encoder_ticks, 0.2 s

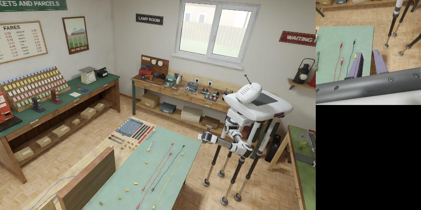R joints -68 97 69 95 33 108 80, 622 53 373, -41 -57 -71, -81 58 0, 26. Torso joints 688. Base. Camera 1529 966 1431, -37 -77 -52, -92 40 6
1274,3154,2839,3127,2425,3277,2956,26,688,0,0,2048

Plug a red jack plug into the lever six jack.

1273,3154,2838,3128,2425,3276,2956,26,688,20,17,2007
